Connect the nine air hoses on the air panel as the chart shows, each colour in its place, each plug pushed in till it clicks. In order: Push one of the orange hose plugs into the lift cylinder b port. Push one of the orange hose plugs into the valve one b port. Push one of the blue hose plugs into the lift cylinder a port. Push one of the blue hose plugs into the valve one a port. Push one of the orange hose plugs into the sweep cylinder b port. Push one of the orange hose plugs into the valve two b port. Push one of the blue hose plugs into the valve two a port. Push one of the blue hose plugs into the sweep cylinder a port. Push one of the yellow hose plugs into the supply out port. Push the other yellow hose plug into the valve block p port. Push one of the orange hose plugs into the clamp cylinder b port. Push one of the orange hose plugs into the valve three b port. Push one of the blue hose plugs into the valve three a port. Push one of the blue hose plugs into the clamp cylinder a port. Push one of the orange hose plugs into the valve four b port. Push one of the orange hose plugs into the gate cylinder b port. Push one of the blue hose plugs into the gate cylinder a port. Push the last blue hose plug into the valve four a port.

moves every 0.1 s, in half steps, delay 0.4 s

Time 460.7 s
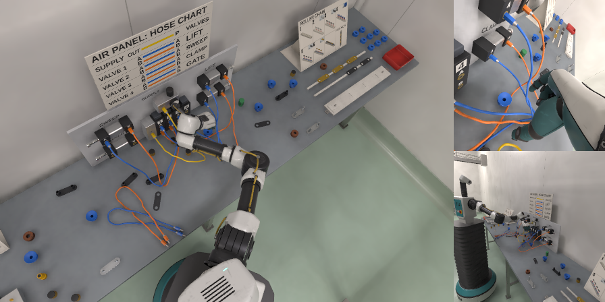C564 R509817429499600508574495568050t515500625i515588626m506543574r490540566l478539560e555772357

R515546520t500503500i500498500m499500500r500500501l501500499
R514546519t500512499i500488499m500500498r500500498l501500498
R513546516t500497500i500504500m500500501r500500501l500500501
R510548514
R509552511
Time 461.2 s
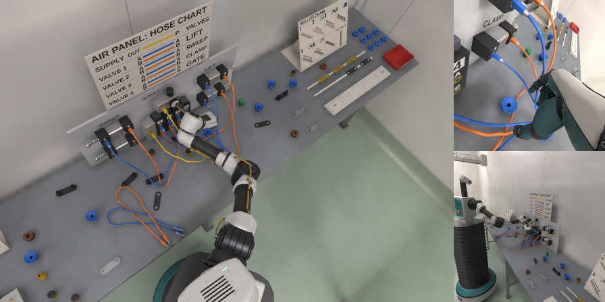C564 R512828436499600508573495568039t515509625i515583626m506543574r490540565l479539559e548782353

R508550510
R507550507
R505546503
R503542499
R501534498
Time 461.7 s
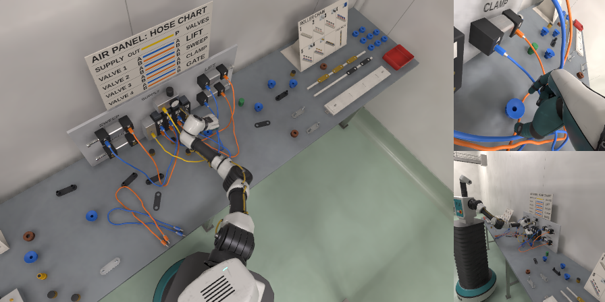C564 R515842440499600508574495568042t515507625i515586626m506543574r490540566l479539560e541788350

R501528496
R501520496
R501510496
hold
hold
